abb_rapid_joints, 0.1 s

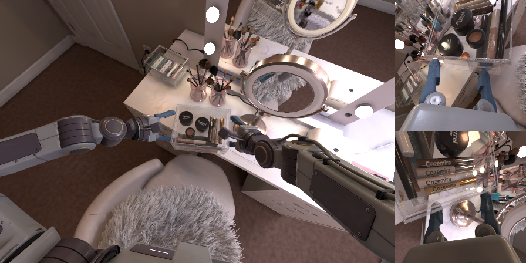R joints 155 -5 12 125 -15 8 94, 418 -70 933, 52 40 -76, 81 5 59, 72. L joints 127 63 47 128 20 0 53, 403 132 933, 47 -66 -59, -81 -5 -58, 72. Torso joints 475. Base. Camera 215 10 1412, 36 6 -93, 17 -98 0
T_ROB_R: MoveAbsJ [154.5,-4.6,11.5,124.6,-15.5,8.1,94.4], vmax, fine, tool0;
T_ROB_R: g_MoveTo 72.0;
T_ROB_L: MoveAbsJ [127.4,63.2,47.0,128.3,19.8,0.2,52.6], vmax, fine, tool0;
T_ROB_L: g_MoveTo 72.0;
Set_torso [474.7];
Set_base [0.0,0.0,0.0];

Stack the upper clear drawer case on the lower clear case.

T_ROB_R: MoveAbsJ [154.4,-4.8,12.1,124.1,-16.0,8.1,94.3], vmax, fine, tool0;
T_ROB_L: MoveAbsJ [126.9,62.2,47.4,128.0,19.0,0.2,53.1], vmax, fine, tool0;
Set_base [3.4,7.9,-0.4];
